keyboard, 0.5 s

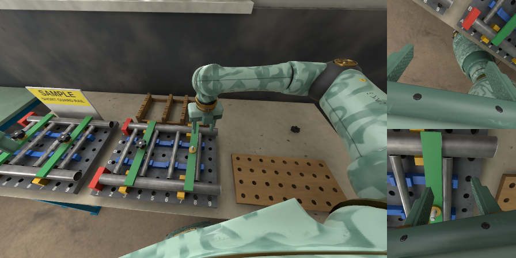R 38 397 325, -2 100 1, 98 2 17, 58. L -393 199 109, 1 100 0, 97 -1 26, 110. Base. Head -15 51. Camera 525, 0 77 63, 100 0 0

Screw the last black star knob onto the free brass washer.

R> d131 f15 w29 q18
